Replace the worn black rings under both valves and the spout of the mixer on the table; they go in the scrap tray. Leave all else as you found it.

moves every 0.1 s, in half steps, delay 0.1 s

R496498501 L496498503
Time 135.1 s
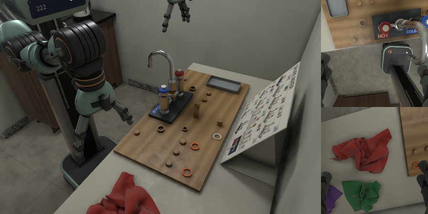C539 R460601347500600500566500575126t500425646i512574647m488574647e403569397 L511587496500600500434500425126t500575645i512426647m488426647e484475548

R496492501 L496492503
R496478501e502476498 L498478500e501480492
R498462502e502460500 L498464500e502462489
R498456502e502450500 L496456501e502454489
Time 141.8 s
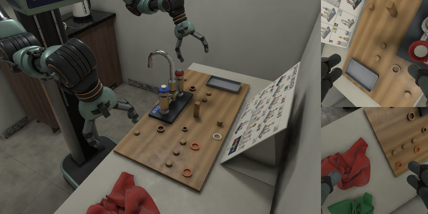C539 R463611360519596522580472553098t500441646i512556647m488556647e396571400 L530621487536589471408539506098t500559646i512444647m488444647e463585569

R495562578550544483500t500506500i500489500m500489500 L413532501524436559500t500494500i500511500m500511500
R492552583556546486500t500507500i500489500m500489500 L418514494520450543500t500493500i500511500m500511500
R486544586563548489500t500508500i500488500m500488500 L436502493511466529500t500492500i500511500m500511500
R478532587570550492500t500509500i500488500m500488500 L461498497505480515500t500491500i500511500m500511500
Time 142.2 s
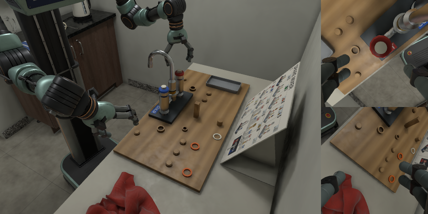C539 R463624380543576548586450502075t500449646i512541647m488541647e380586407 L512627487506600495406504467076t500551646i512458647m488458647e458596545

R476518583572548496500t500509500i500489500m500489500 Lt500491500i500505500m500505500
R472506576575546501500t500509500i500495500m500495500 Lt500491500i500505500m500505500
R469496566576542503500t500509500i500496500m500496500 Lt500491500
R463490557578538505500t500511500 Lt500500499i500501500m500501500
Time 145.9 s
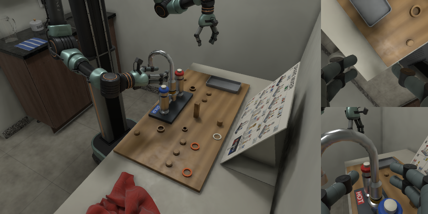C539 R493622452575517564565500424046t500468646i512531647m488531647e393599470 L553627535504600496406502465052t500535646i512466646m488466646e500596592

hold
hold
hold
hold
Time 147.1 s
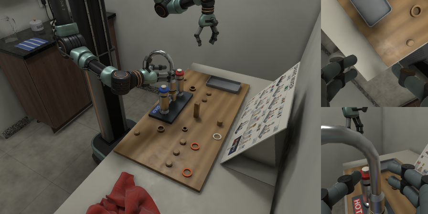C539 R502624461575517564565500424039t500471645i512528646m488528646e400600477 L554627536503600496406502465052t500535646i512466646m488466646e500596592

hold
hold
hold
Rt500508500i500492500m500492500
Rt500511500i500488500m500488500
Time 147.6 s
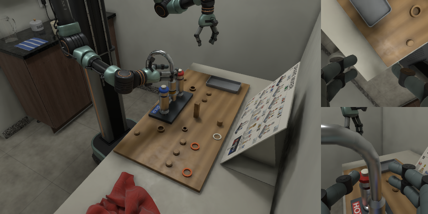C539 R504625463575517564565500424040t500471645i512528647m488528647e402601478 L553627535503600496406502465052t500535646i512466646m488466646e500596593

Rt500511500i500488500m500488500
Rt500511500i500488500m500488500
Rt500504499i500497499m500497499
Rt500515494i500488495m500488495
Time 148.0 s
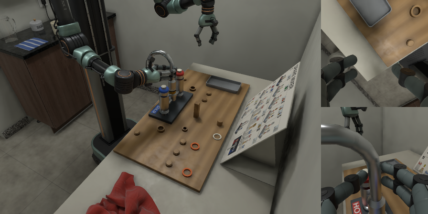C539 R504625463575517564565500424017t500482645i512517647m488516647e402601478 L553627535503600496406502465052t500535646i512466646m488466646e500596593

Rt500527485i500478489m500478489
Rt500534478i500471485m500472485
R496490501m500473486
R496476501t500533479i500471485m500472486
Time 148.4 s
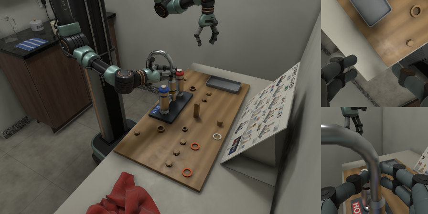C539 R504625463575517564565500424013t500485643i512515646m488515645e402601478 L553627536503600496406502465052t500535646i512466646m488466646e500596593

R498464500
R496456499
R496470501
R498484500500500500500
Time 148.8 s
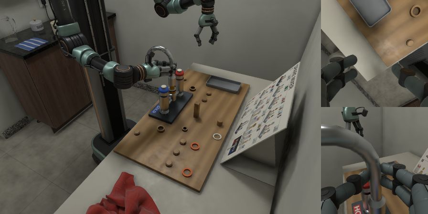C539 R504618463575517564565500424012t500485643i512515646m488515645e401601479 L553627535503600496406502465052t500535646i512466646m488466646e500596593

R500494502
hold
hold
R496478501
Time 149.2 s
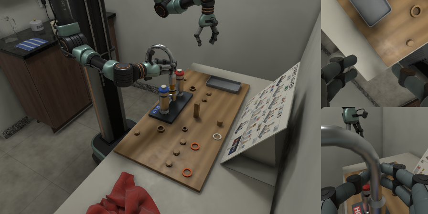C539 R505618463575517564565500424012t500485643i512515646m488515645e401601479 L554627535503600496406502465052t500535646i512466646m488466646e500596592

R496456501
R498434498
R503420495
R516410487
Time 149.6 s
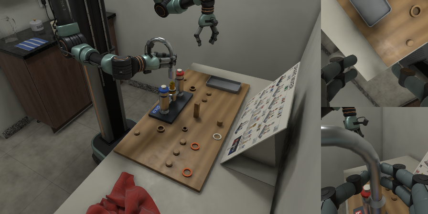C539 R505605462575517564565500424012t500485643i512515646m488515645e401601478 L553627536503600496406502465052t500535646i512466646m488466646e500596593

R528412475
R544428460
R558444447
R565464442
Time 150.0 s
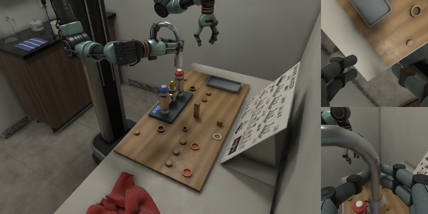C539 R512591456575517564565500424012t500485643i512515646m488515645e408598472 L553627536503600496406502465052t500535646i512466646m488466646e500596592

R565478442
R555488452
R541492465
R519496482
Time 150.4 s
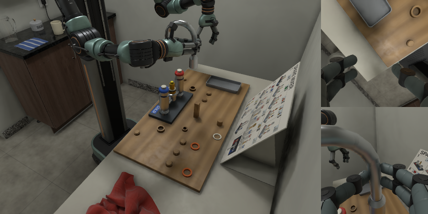C539 R526588444575517564565500424012t500485643i512515646m488515645e424588460 L554627535503600496406502465052t500535646i512466646m488466646e500596593

hold
hold
hold
hold
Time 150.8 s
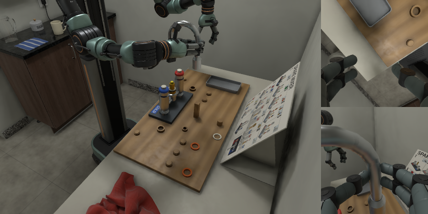C539 R527587443575517564565500424012t500485643i512515646m488515645e424588459 L553627536503600496406502465052t500535646i512466646m488466646e500596593

B500500495
B499501485
B498502474
B497503463
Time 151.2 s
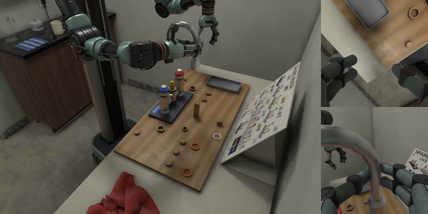C539 R523588439578517561562500421012t500485643i512515646m488515645e421588460 L553627531503600496405502468052t500535646i512466646m488466646e502596590

R494496501 B497503453
B497503445
B496504437
B496505431
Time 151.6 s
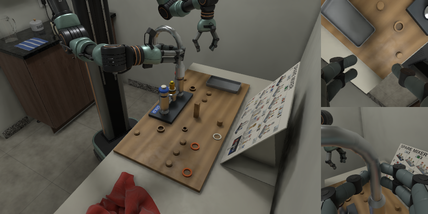C539 R507587428585517550551500414012t500485643i512515646m488515645e411588461 L549627515503600495402502481052t500535646i512466646m488466646e506596582

B495505426
B495505422
B495505421
B495506417
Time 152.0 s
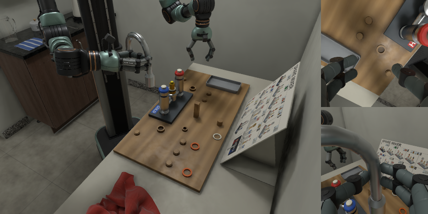C539 R475587413595517527528500404012t500485643i512515646m488515645e388588470 L537627487501600495400502506052t500535646i512466646m488466646e512596561

B495506418
B495505421
Rt500532481 B495505424
B496504430
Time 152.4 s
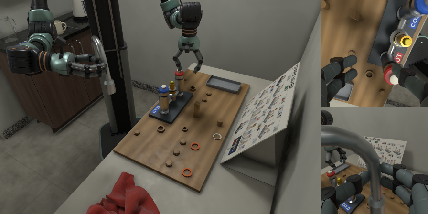C539 R445588407598517507507500400012t500485643i512515646m488515645e374588479 L521627466500600495404502527052t500535646i512466646m488466646e512596546

B496504436
B497504444
B497503452
B498502463
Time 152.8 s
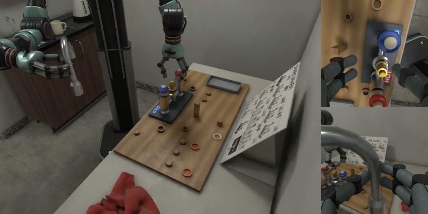C539 R419588407598517489489500401012t500485643i512515646m488515645e362588492 L505627452500600495410502544052t500535646i512466646m488466646e510596531

B498502473
B499501485
hold
hold
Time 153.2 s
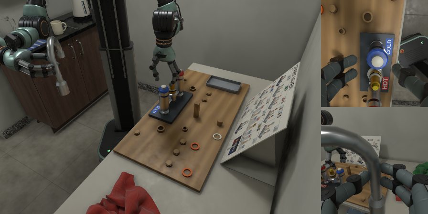C539 R409587408597517483482500402012t500485643i512515646m488515645e357588498 L498627447499600495413502550052t500535646i512466646m488466646e508596524

L493514505504500499500 B500500500
L487528508508502499500
L489520508508502499500
L495506505
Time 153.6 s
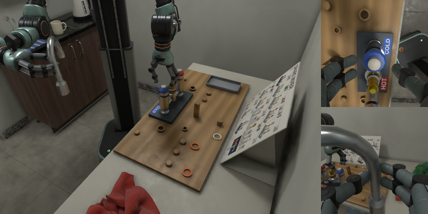C539 R409588408597517483482500402012t500485643i512515646m488515645e357588498 L496631448499600499414500551052t500535646i512466646m488466646e505597524

L498498502
hold
hold
hold
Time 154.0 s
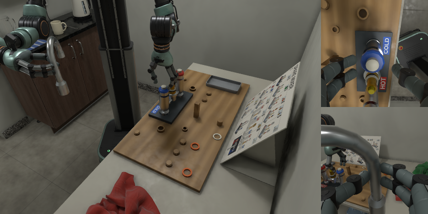C539 R409587408597517483482500402012t500485643i512515646m488515645e357588498 L496631448500600500414500550052t500535646i512466646m488466646e503598524

L500498502
hold
hold
L500498502
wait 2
L500504502
L502512502
L503518504
